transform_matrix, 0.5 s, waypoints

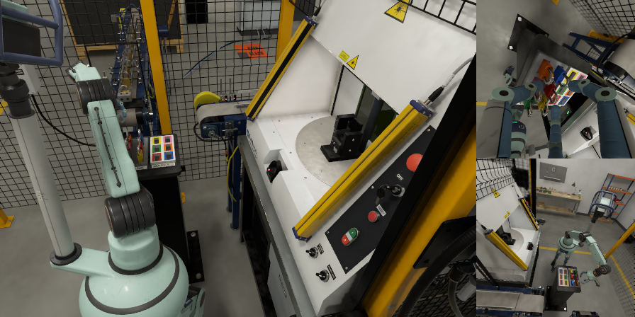R 495 320 150, 16 -38 -91, 36 -84 42, 47, tips 0 -32 147, 27 15 146, -28 16 147. Base. Camera -564 -414 929, 75 14 -64, 20 -98 2
matrix: 0.920 0.357 0.163 0.495 0.393 -0.835 -0.384 0.320 -0.001 0.418 -0.909 0.150; gripper: 0.047; thumb: 0.000 -0.032 0.147; index: 0.027 0.015 0.146; middle: -0.028 0.016 0.147
base: 0.000 0.000 0.000

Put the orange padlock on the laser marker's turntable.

matrix: 0.916 0.365 0.167 0.493 0.401 -0.833 -0.381 0.313 0.000 0.416 -0.909 0.128; gripper: 0.023; thumb: 0.000 -0.019 0.147; index: 0.017 0.009 0.146; middle: -0.018 0.010 0.147
